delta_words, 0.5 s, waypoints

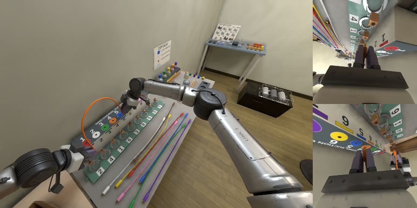R -180 451 383, -54 81 -25, 43 1 -90, 12. L -289 478 161, 29 82 50, -86 0 50, 12. Base. Camera 607, 0 73 69, 100 0 0

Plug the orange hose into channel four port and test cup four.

R left 57 down 7 near 27 tipaway 0 close 11 L right 7 down 10 away 15 tipaway 0 close 11 B500500500
